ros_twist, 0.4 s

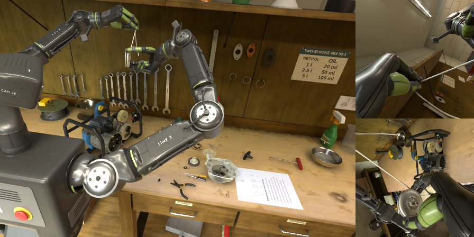R 421 -171 550, -25 97 -1, 55 13 -82, 61, tips 14 6 124, 24 82 125, 6 83 125, -10 43 56, -22 41 51. L 575 -146 638, 45 -79 -40, 34 57 -75, 0, tips 15 -42 126, 24 -50 126, 6 -48 126, -10 -42 57, -22 -41 52. Camera -355 -447 770, 86 9 -50, 14 -99 7

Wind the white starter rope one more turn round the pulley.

right_twist: {linear: {x: -0.001, y: 0.003, z: 0.001}, angular: {x: 0.00, y: 0.00, z: 0.00}}
right_gripper: {position: 0.046}
right_thumb: {thumb_x: 0.000, thumb_y: 0.000, thumb_z: 0.000}
right_index: {index_x: 0.000, index_y: 0.000, index_z: 0.000}
right_middle: {middle_x: 0.000, middle_y: 0.000, middle_z: 0.000}
right_ring: {ring_x: 0.000, ring_y: 0.000, ring_z: 0.000}
right_little: {little_x: 0.000, little_y: 0.000, little_z: 0.000}
left_twist: {linear: {x: -0.097, y: -0.031, z: 0.111}, angular: {x: 0.20, y: -0.78, z: 0.01}}
left_gripper: {position: 0.000}
left_thumb: {thumb_x: 0.000, thumb_y: 0.000, thumb_z: 0.000}
left_index: {index_x: 0.000, index_y: 0.000, index_z: 0.000}
left_middle: {middle_x: 0.000, middle_y: 0.000, middle_z: 0.000}
left_ring: {ring_x: 0.000, ring_y: 0.000, ring_z: 0.000}
left_little: {little_x: 0.000, little_y: 0.000, little_z: 0.000}
